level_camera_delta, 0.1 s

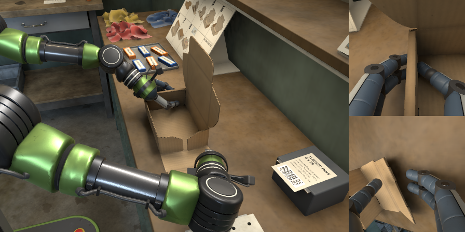R 75 535 452, 4 86 52, -8 52 -85, 39, tips 0 -48 146, 12 7 147, -12 8 147. L -4 525 806, 75 57 34, 25 24 -94, 4, tips 0 22 144, 12 -1 147, -12 3 144. Base. Camera 554, 0 60 80, 100 0 0

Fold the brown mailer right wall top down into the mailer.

R493499531500500500502t500500500i500503498m500500500 L497511498503500496496t500482493i500517491m500510494 B500500500
